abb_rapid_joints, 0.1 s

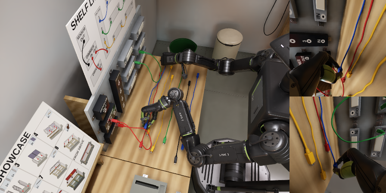R joints 31 29 -21 107 0 -86 -12, 565 -331 45, 21 -64 -74, 96 29 2, 0, tips 16 37 125, 16 59 126, 7 45 63, -10 42 56, -22 42 51. L joints 48 5 -49 90 -18 -107 13, 566 126 47, 9 69 -71, -99 10 -3, 1, tips 16 -35 124, 16 -57 125, 6 -45 62, -10 -43 56, -22 -42 51. Torso joints 345. Base. Camera 362 670 1066, 20 -56 -80, -96 -28 -5
T_ROB_R: MoveAbsJ [31.0,28.7,-20.5,107.1,-0.4,-85.8,-11.7], vmax, fine, tool0;
T_ROB_R: g_MoveTo 0.3;
T_ROB_R: Set_thumb [15.6,36.9,124.5];
T_ROB_R: Set_index [15.5,59.2,125.9];
T_ROB_R: Set_middle [6.8,45.1,62.9];
T_ROB_R: Set_ring [-10.1,42.3,55.6];
T_ROB_R: Set_little [-22.0,41.9,50.7];
T_ROB_L: MoveAbsJ [48.1,5.2,-49.3,90.0,-18.0,-106.6,12.5], vmax, fine, tool0;
T_ROB_L: g_MoveTo 1.3;
T_ROB_L: Set_thumb [15.8,-34.8,124.0];
T_ROB_L: Set_index [15.8,-56.8,125.5];
T_ROB_L: Set_middle [6.4,-45.4,62.1];
T_ROB_L: Set_ring [-10.0,-42.5,55.7];
T_ROB_L: Set_little [-22.0,-42.1,50.7];
Set_torso [344.9];
Set_base [0.0,0.0,0.0];

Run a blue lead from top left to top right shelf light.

T_ROB_R: MoveAbsJ [24.3,31.8,-17.1,119.4,2.1,-91.4,-10.5], vmax, fine, tool0;
T_ROB_R: g_MoveTo 0.0;
T_ROB_R: Set_thumb [19.6,63.9,112.5];
T_ROB_R: Set_index [20.5,33.2,114.9];
T_ROB_R: Set_middle [6.7,45.0,63.4];
T_ROB_R: Set_ring [-10.3,43.6,55.2];
T_ROB_R: Set_little [-21.5,41.6,51.1];
T_ROB_L: MoveAbsJ [44.2,8.1,-51.9,103.4,-18.6,-113.7,11.7], vmax, fine, tool0;
T_ROB_L: g_MoveTo 0.2;
T_ROB_L: Set_thumb [19.8,-63.8,111.0];
T_ROB_L: Set_index [20.8,-29.8,111.5];
T_ROB_L: Set_middle [6.4,-45.4,61.9];
T_ROB_L: Set_ring [-10.6,-42.0,56.3];
T_ROB_L: Set_little [-21.4,-41.3,51.1];
Set_base [0.1,0.0,0.0];
